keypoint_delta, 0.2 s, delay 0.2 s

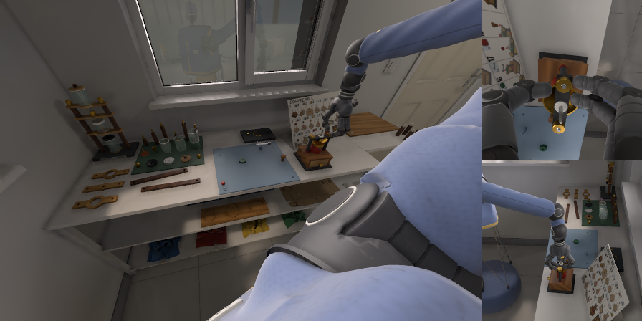R 462 442 720, -1 100 0, 21 0 -98, 28, tips 0 -26 159, 15 26 160, -15 25 161. Base. Camera 627, 0 66 75, 100 0 0

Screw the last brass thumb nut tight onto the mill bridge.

R500500500473500476527501525t500500500i500498500m500499500 B500500500
